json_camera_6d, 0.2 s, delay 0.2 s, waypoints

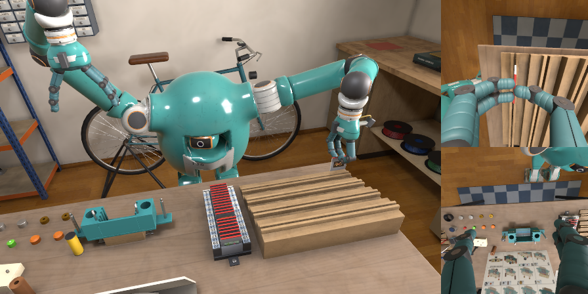R -341 -112 703, 6 83 55, 98 -14 11, 126, tips 0 -75 146, 12 74 147, -12 74 147. L 358 38 842, 5 83 55, 16 54 -83, 0, tips 0 8 128, 12 -7 130, -12 -7 130. Base. Camera 598, -6 -83 -55
{"right": {"position": [-0.341, -0.112, 0.703], "rotation": [-0.166, -0.535, 0.829, 0.984, -0.142, 0.105], "gripper": 0.126, "thumb": [0.000, -0.075, 0.146], "index": [0.012, 0.074, 0.147], "middle": [-0.012, 0.074, 0.147]}, "left": {"position": [0.358, 0.038, 0.842], "rotation": [0.986, -0.133, 0.104, 0.160, 0.537, -0.828], "gripper": 0.000, "thumb": [0.000, 0.008, 0.128], "index": [0.012, -0.007, 0.130], "middle": [-0.012, -0.007, 0.130]}, "base": [0.000, 0.000, 0.000]}

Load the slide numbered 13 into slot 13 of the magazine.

{"right": {"position": [-0.341, -0.112, 0.703], "rotation": [-0.166, -0.535, 0.828, 0.984, -0.143, 0.105], "gripper": 0.126, "thumb": [0.000, -0.075, 0.146], "index": [0.012, 0.074, 0.147], "middle": [-0.012, 0.074, 0.147]}, "left": {"position": [0.286, 0.027, 0.791], "rotation": [0.986, -0.131, 0.106, 0.161, 0.538, -0.828], "gripper": 0.000, "thumb": [0.000, -0.001, 0.122], "index": [0.012, 0.000, 0.126], "middle": [-0.012, 0.002, 0.125]}, "base": [0.000, 0.000, 0.000]}
